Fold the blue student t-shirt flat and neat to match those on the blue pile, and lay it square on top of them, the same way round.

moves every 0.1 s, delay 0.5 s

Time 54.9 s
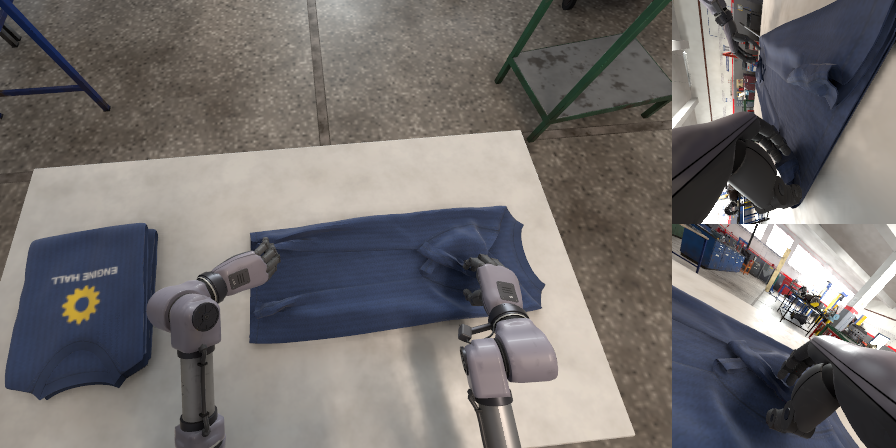C569 R573672283497597524516476596042t515518624i523575625m505575625r487575622l466576610e568639167 L451674295493574567400500490041t515481624i523425625m505425625r487425622l466424610e444648185

R499489498500497499500 L496484495491500499500
R499487499 L495482496491500499500
R499487500500498500500 L496482497491500499500
R499491500 L498489498494500500500
R500497500
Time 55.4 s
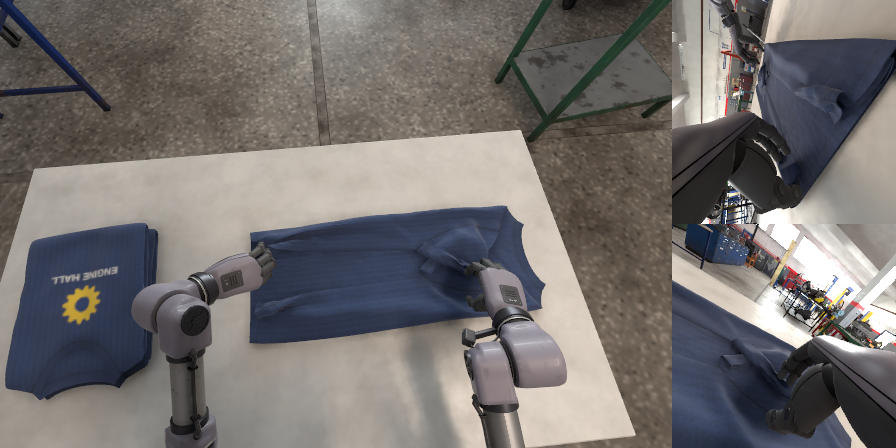C569 R573668280498598520515480597042t515518624i523575625m505576625r487575622l466576610e569638166 L450669291494582557400500490041t515481624i523425625m505425625r487425622l466424610e440649188

L500500499
hold
R499500501500499500500t500503500i500498500m500498500r500498500 L500500501t500498500i500501500m500502500r500502500l500501500
R496500502500496499500t500504500m500499500l501497500 L502500505499501499500t500496500m500501500r500503500l501503500
R492500504501493499500t501515497i499493499m500496499r500498500 L504500510498502499500t501487497i500506499m500503499
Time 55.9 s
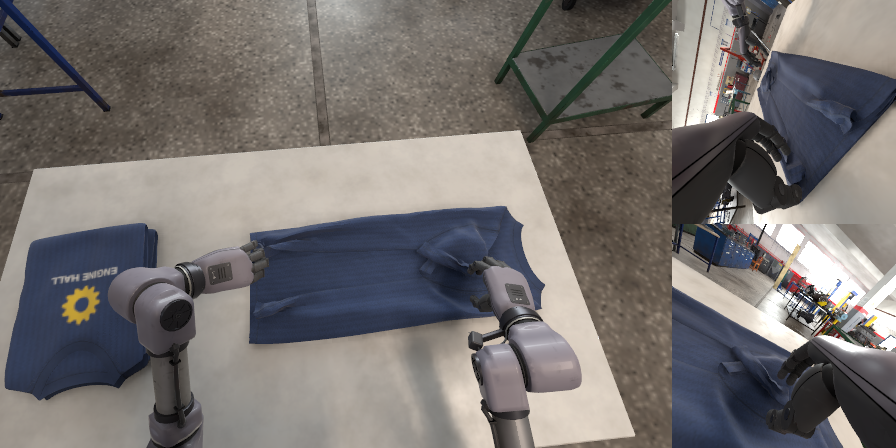C569 R572663279498598520512480597042t515518624i523575625m505576625r487575622l466576610e571638167 L448662289495588547400499490041t515481624i523425625m505425625r487425622l466424610e435649194

R489499506501491500500t500501500i500499500m500499500l500499500 L505499513497502499500t500499500i500502500m500502500l500501500
R487499507500490500500m500498500l500499500 L506499514497503498500t500494499i500503500m500502500l500501500
R486499507500488500500 L507499515497503498500t499506502i500499501m500500501
R484500508501487500500 L506499517496503499500
R484500508501487500500 L508499518496504498500i500499500
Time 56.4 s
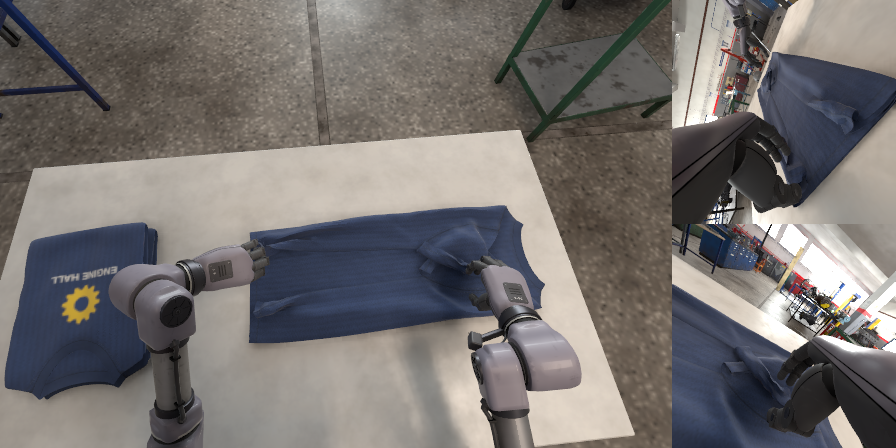C569 R570663280498598521506480598035t515523624i523572625m505574625r487573622l466574610e571639168 L449662291496589545400500492035t515476624i523427625m505426625r487427622l466426610e435650197

R482499509501485500500 L508499520496504498500t500502500
R481499509501484500500 L507499520496504498500
R481499509500484499500 L509499521495505498500
R480499510500484500500 L510499522495505498500
R479499511501483500500 L509499523495505498500
